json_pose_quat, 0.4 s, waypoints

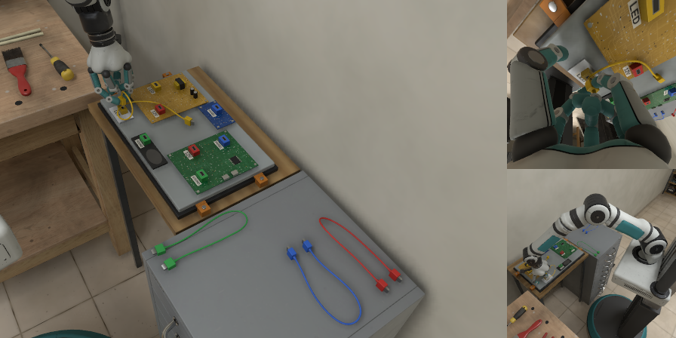R 565 286 75, -2 -25 -97, -14 -96 25, 54, tips 0 -65 147, 11 -2 145, -10 -14 108, 14 -19 85, -11 2 143. Base. Camera 124 -575 853, 50 44 -74, 71 -70 6
{"arm": {"position": [0.565, 0.286, 0.075], "rotation": [0.124, 0.990, -0.071, -0.001], "gripper": 0.054, "thumb": [0.000, -0.065, 0.147], "index": [0.011, -0.002, 0.145], "middle": [-0.010, -0.014, 0.108], "ring": [0.014, -0.019, 0.085], "little": [-0.011, 0.002, 0.143]}, "base": [0.000, 0.000, 0.000]}

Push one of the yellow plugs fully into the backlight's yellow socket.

{"arm": {"position": [0.565, 0.285, 0.076], "rotation": [0.124, 0.990, -0.072, 0.000], "gripper": 0.057, "index": [-0.004, 0.001, 0.135], "middle": [-0.013, -0.018, 0.096], "ring": [0.013, -0.017, 0.093], "little": [0.004, 0.000, 0.135]}}
